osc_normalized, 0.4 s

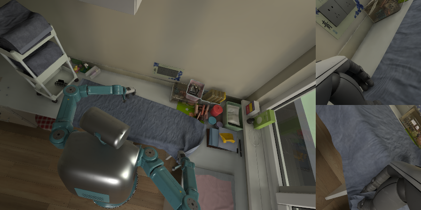R 222 -486 726, -14 -13 -98, 97 19 -16, 0, tips 15 35 125, 21 51 126, 3 47 125. L 629 -1 778, 5 -4 -100, -82 57 -7, 31, tips 15 -24 124, 21 -69 125, 4 -70 125. Camera -25 -189 1928, 48 -4 -88, 19 -97 15

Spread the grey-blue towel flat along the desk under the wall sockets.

[-0.044, 0.023, 0.268, 0.243, -0.003, 0.329, 1.00, 0.000, 0.000, 0.000, 0.000, 0.000, 0.000, 0.000, 0.000, 0.000, 0.000, 0.000, 0.000, 0.000, 0.000, 0.000, 0.35, 0.000, 0.000, 0.000, 0.000, 0.000, 0.000, 0.000, 0.000, 0.000]
